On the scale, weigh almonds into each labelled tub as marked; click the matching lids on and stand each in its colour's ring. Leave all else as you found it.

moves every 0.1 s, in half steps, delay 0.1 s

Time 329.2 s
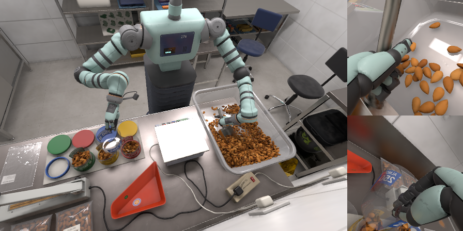C556 R445656336493596474476473407000t513533604i517543606m503544605e395647407 L588704375513597522599485506000t558423568i519462548m505463545e613654435

R606498531501470498500 L519494456481500492500
R605498533501470498500 L509490475471500487500
R607496537501470498500 L506488485465500486500
R606496536501472498500 L507482488463500485500
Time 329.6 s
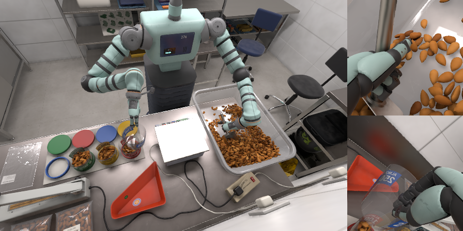C556 R471656344499597474500474403000t513533604i517543606m503544605e405651399 L593705364520598508597479508000t558423568i519462548m505462547e610653431

R604498535500472500500 L503464495463500485500
R605498533500472500500 L498446504466500487500
R602496534501470498500 L494426511468502488500
R602496534501470498500 L492418519470502488500e529498538
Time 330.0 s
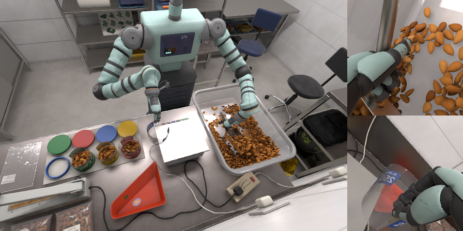C556 R491656350504597474517474405000t513533604i517543606m503544605e420655390 L594698362529595487595473514000t558423568i519462548m505463546e616655439

R602496534501472498500 L492422519468500488500
R598498532501472498500 L494436515468500488500
R582508528499476497500 L494462511479500493500
R559518520499484497500 L497484505
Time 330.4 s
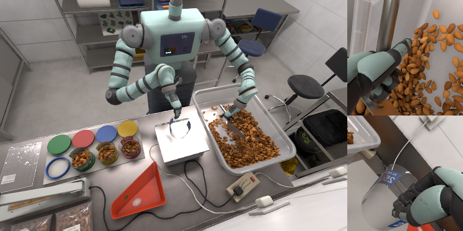C556 R514656357509597476538474411000t513533604i517543606m503544605e436657384 L593682365538586466592467520000t558423568i519462548m505463546e622654447

R530514512500490500500
R507504504 L497496501
R497498501501500498500
hold
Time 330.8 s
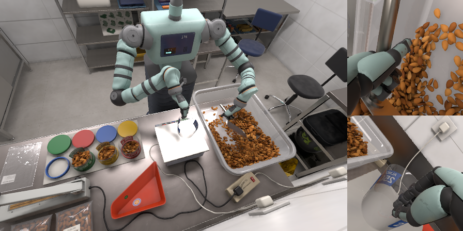C556 R523660359511597477545474414000t513533604i517543606m503544605e442658383 L593681365538585463592468521000t558423568i519462548m505463546e623654449

Rt503521491
hold
R498498504
R499502502
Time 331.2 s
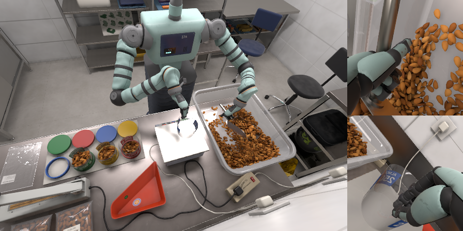C556 R523659359512597477544474414000t513533604i517543606m503544605e441658384 L593681365538585463592468521000t558423568i519462548m505463546e623654449

R502510496503500499500
R506516492
R507520490504500500500
R506516494
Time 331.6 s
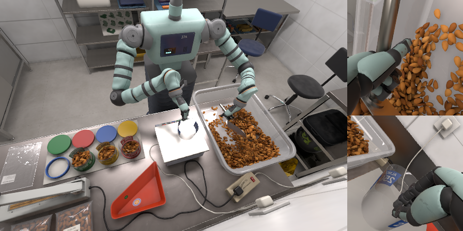C556 R524663358512597479544476414000t513533604i517543606m503544605e441659384 L593681365538585463592468521000t558423568i519462548m505463546e623654449

R503506499
hold
hold
hold
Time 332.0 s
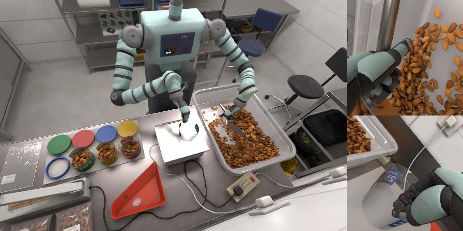C556 R525665357512597480544477413000t513533604i517543606m503544605e441659384 L593681365538585463592468521000t558423568i519462548m505463546e623654449

hold
R497498501
hold
R496498503
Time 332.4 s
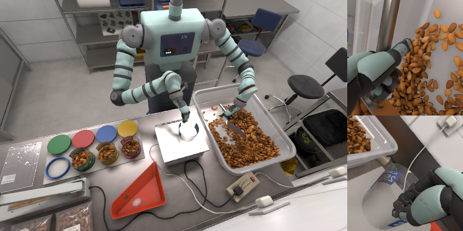C556 R525665357512597480544477413000t513533604i517543606m503544605e441659384 L593681365538585463592468521000t558423568i519462548m505463546e623654449

Rt502521491m501493497
hold
hold
Rt501513495i500491496m500495498
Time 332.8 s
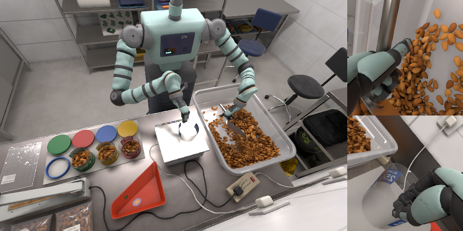C556 R524665357512597480544477413000t512534604i517543606m503545605e441659384 L593681365538585463592468521000t558423568i519462548m505463546e623654449

Rt500502499i500498499m500499499
Rt500499500i500501500m500501500
Rt500499500i499501500m500502500
Rt500498500i500502500m500502500
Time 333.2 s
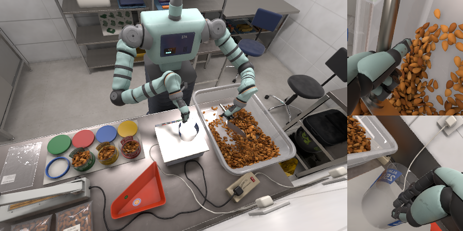C556 R524665357512597480544477413001t512532604i518544606m503546606e441659384 L593681365538585463592468521000t558423568i519462548m505463546e623654449

Rt500498500i500502500m500503500
Rt500492500i500510500m500507500
Rt500489500i500514500m500510500
Rt500492500i500511500
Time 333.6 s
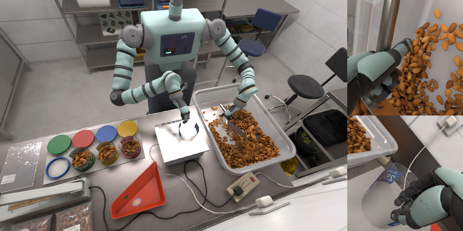C556 R524665357512597480544477413010t512528604i517550606m503551606e441659384 L593681365538585463592468521000t558423568i519462548m505463546e623654449

hold
Ri500501500
hold
R499486502
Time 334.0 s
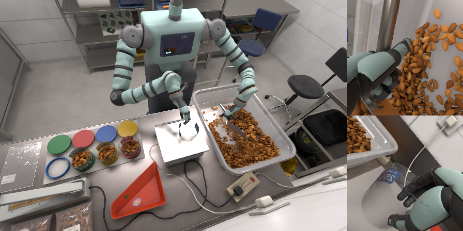C556 R524665357512597480544477413023t512521604i518558606m503557606e441659384 L593681365538585463592468521000t558423568i519462548m505463546e623654449

R499458502
R495436502500498500500e513470475
R486430501502496501500
R466436496503490499500
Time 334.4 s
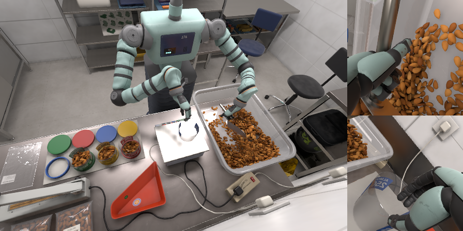C556 R524656357512597480545477414024t512521604i518558606m503557606e443656382 L593681365538585463592468521000t558423568i519462548m505463546e623654449

R432446487505480498500
R406454481507472499500
R395456480509468500500e402480527
R395456480509468500500e412484533
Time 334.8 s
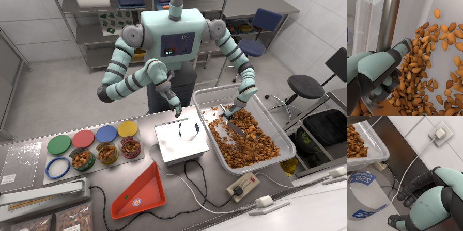C556 R509645354515598487559481422024t512521604i517558606m503557606e430649381 L593681365538585463592468521000t558423568i519462548m505463546e623654449

R399458480509470500500e423482534 L499494502498500499500
R401458481509470500500e434478530
R399456480509468500500e445476527
R399458480507468499500e455472521
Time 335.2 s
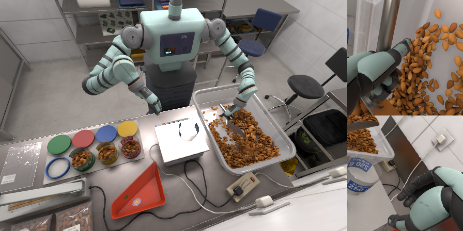C556 R486635350517598497576485437024t512521604i517558606m503557606e412644388 L593681365538585463592467521000t558423568i519462548m505463546e623654449

R400458479507468499500e463466514
R399458480509468500500e468458508
R399458480509468500500e473448504
R400458479509470500500e477440501
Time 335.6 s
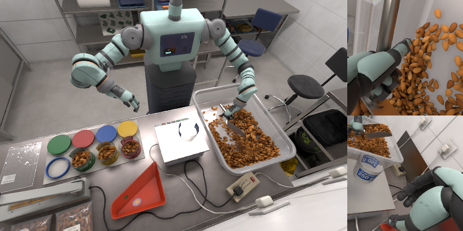C556 R465626345518598507589487457024t512521604i517558606m503557606e403637392 L593681365538585463592467521000t558423568i519462548m505463546e623654448

R400458479508470502500e484434496
R417466485508474502500
R456482493504486502500
R487494500501496503500
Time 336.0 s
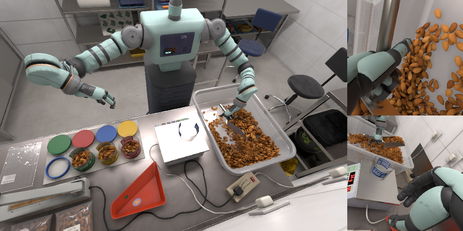C556 R446618341516597516596488475024t512521604i517558606m503557606e398624392 L593681365538585463592467521000t558423568i519462548m505463546e623654449

L501496503
hold
hold
R501498503
R503498504
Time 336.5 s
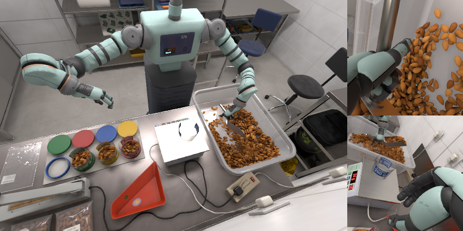C556 R445619341515597517596489476024t512521604i517558606m503557606e398622392 L593681365538585463592467521000t558423568i519462548m505463546e623654448

R503498504
R503498504
hold
hold
L471486507506488506500
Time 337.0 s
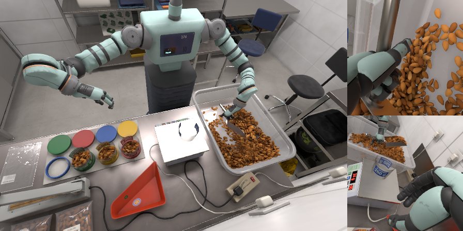C556 R445619341515597517596489476024t512521604i517558606m503557606e398622392 L593681365538585463592467521000t558423568i519462548m505463546e623654448

L442474512514478512500
L429470514516474513500
L429470514516474513500
L432470513518474514500
